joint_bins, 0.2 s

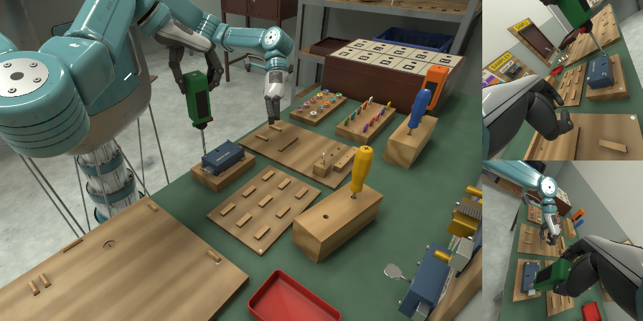R joints 74 21 -74 133 44 -97 68, 357 3 1057, 0 0 -100, 86 50 0, 35, tips 5 18 123, 22 66 125, 6 72 125. L joints 37 34 -35 87 82 -65 -54, 488 149 897, 5 -19 -98, -26 94 -20, 4, tips 17 -33 106, 18 -61 108, 7 -43 74. Torso joints 364. Base. Camera 646 -538 1317, -27 74 -61, 95 32 -3

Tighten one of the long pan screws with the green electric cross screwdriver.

128 128 128 128 128 128 128 54 129 129 127 128 128 128 128 128 128 128 128 128 128 128 128 128 11 128 128 128 128 128 128 128 128 128 128 128 128 128
